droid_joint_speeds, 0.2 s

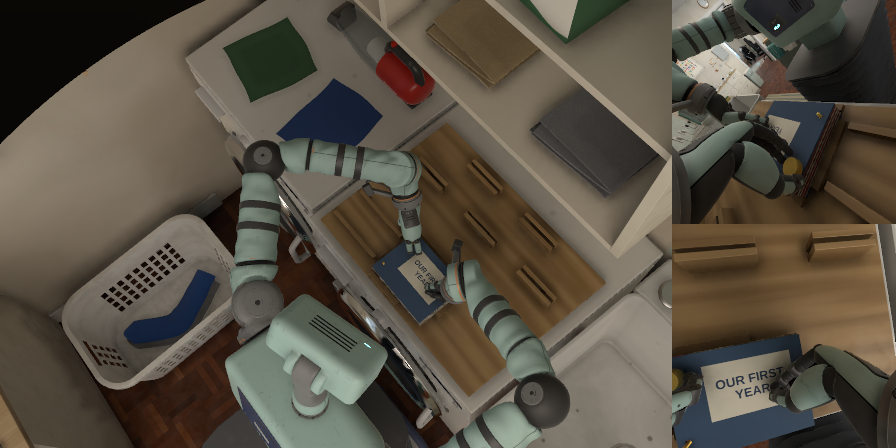R joints 120 37 -99 100 -78 66 -63, 424 90 911, -41 67 -62, 32 -53 -79, 0, tips 13 33 104, 18 42 105, 4 36 103. L joints 97 76 -85 103 158 -81 -55, 464 208 914, 0 0 -100, 40 92 0, 26, tips 13 -21 104, 20 -59 105, 4 -59 105. Torso joints 167. Base. Camera 144 -268 2485, 13 36 -92, 78 -61 -13

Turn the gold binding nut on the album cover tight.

[-0.01, -0.01, -0.01, 0.00, -0.01, -0.01, 0.01, 1.00, 0.000, 0.000, 0.000, 0.000, 0.000, 0.000, 0.000, 0.000, 0.000, 0.09, 0.51, -0.22, 0.68, -0.93, 1.47, 1.16, 0.67, 0.000, 0.000, 0.000, 0.000, 0.000, 0.000, 0.000, 0.000, 0.000, 0.005, 0.000, 0.000, 0.00]
